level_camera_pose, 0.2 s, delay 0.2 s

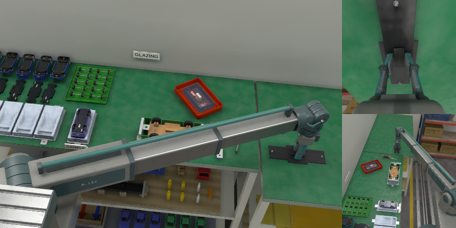R 570 1317 1007, 0 100 0, 9 0 100, 28. Base. Camera 1337, 4 74 67, 100 -5 0
R643829502500600500509500600028 B500500500

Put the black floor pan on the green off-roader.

R643828502500600500509500600015
